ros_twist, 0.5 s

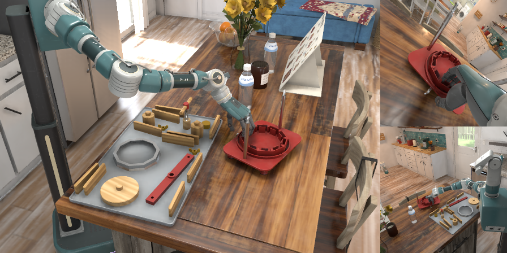R 620 -484 69, 1 -1 -100, 73 -68 2, 46, tips 15 19 124, 22 77 126, 3 83 127, -13 79 122, -27 77 109. Base. Camera 79 -1581 904, 25 79 -56, 95 -31 -2

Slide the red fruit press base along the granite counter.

twist: {linear: {x: 0.000, y: 0.000, z: 0.000}, angular: {x: 0.00, y: 0.00, z: 0.00}}
gripper: {position: 0.021}
thumb: {thumb_x: 0.000, thumb_y: 0.000, thumb_z: 0.000}
index: {index_x: -0.001, index_y: -0.004, index_z: 0.000}
middle: {middle_x: 0.002, middle_y: -0.010, middle_z: -0.007}
ring: {ring_x: 0.000, ring_y: -0.005, ring_z: -0.002}
little: {little_x: 0.000, little_y: 0.000, little_z: 0.000}
cmd_vel: {linear: {x: -0.001, y: 0.000}, angular: {z: -0.001}}
